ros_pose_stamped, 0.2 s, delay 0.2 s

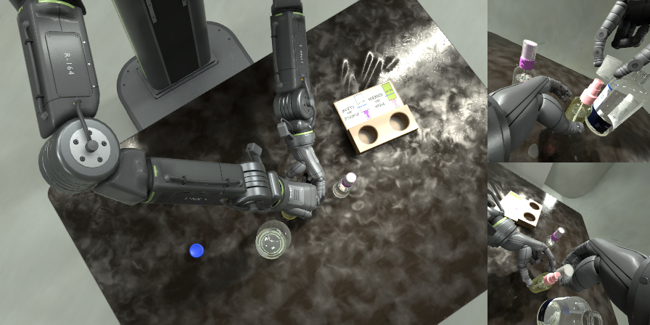R 543 -31 153, 0 0 -100, 56 83 0, 15, tips 13 24 104, 20 52 105, 5 51 105, -8 35 47, -18 35 43. L 533 -14 59, 44 -79 -43, -87 -48 0, 51, tips 13 -9 104, 20 -74 106, 6 -69 106, -9 -34 55, -18 -33 50. Base. Camera 662 -230 1287, -20 13 -97, 54 84 0
right_pose: {position: {x: 0.5429, y: -0.0306, z: 0.1531}, orientation: {x: -0.293, y: -0.956, z: 0.001, w: 0.002}}
right_gripper: {position: 0.0151}
right_thumb: {thumb_x: 0.0131, thumb_y: 0.0239, thumb_z: 0.1042}
right_index: {index_x: 0.0202, index_y: 0.0521, index_z: 0.1049}
right_middle: {middle_x: 0.0051, middle_y: 0.0510, middle_z: 0.1052}
right_ring: {ring_x: -0.0085, ring_y: 0.0350, ring_z: 0.0470}
right_little: {little_x: -0.0183, little_y: 0.0351, little_z: 0.0426}
left_pose: {position: {x: 0.5332, y: -0.0145, z: 0.0585}, orientation: {x: 0.727, y: -0.429, z: 0.462, w: 0.272}}
left_gripper: {position: 0.0506}
left_thumb: {thumb_x: 0.0127, thumb_y: -0.0085, thumb_z: 0.1045}
left_index: {index_x: 0.0200, index_y: -0.0740, index_z: 0.1059}
left_middle: {middle_x: 0.0056, middle_y: -0.0694, middle_z: 0.1056}
left_ring: {ring_x: -0.0087, ring_y: -0.0340, ring_z: 0.0552}
left_little: {little_x: -0.0182, little_y: -0.0329, little_z: 0.0498}
base: {forward: 0.0000, left: 0.0000, turn_left: 0.000}

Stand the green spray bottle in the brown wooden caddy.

right_pose: {position: {x: 0.5428, y: -0.0307, z: 0.1531}, orientation: {x: -0.293, y: -0.956, z: 0.001, w: 0.002}}
right_gripper: {position: 0.0004}
right_thumb: {thumb_x: 0.0140, thumb_y: 0.0375, thumb_z: 0.1003}
right_index: {index_x: 0.0187, index_y: 0.0467, index_z: 0.1039}
right_middle: {middle_x: 0.0045, middle_y: 0.0446, middle_z: 0.1024}
right_ring: {ring_x: -0.0088, ring_y: 0.0343, ring_z: 0.0475}
right_little: {little_x: -0.0179, little_y: 0.0351, little_z: 0.0426}
left_pose: {position: {x: 0.5389, y: -0.0262, z: 0.0537}, orientation: {x: 0.728, y: -0.429, z: 0.461, w: 0.271}}
left_gripper: {position: 0.0389}
left_thumb: {thumb_x: 0.0127, thumb_y: -0.0151, thumb_z: 0.1045}
left_index: {index_x: 0.0200, index_y: -0.0700, index_z: 0.1059}
left_middle: {middle_x: 0.0056, middle_y: -0.0606, middle_z: 0.1056}
left_ring: {ring_x: -0.0087, ring_y: -0.0340, ring_z: 0.0545}
left_little: {little_x: -0.0181, little_y: -0.0331, little_z: 0.0495}
base: {forward: -0.0001, left: -0.0002, turn_left: 0.000}
